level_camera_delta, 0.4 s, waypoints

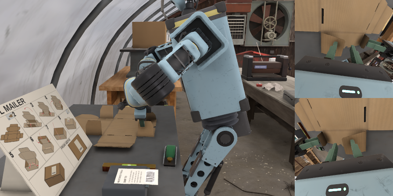R -9 381 1283, -3 80 -60, 6 60 80, 41. L -23 379 1123, 6 80 60, 5 -61 79, 41. Base. Camera 446, 0 24 97, 100 0 0

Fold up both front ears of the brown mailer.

R499527480500501501499 L502526520500500500499 B500500500
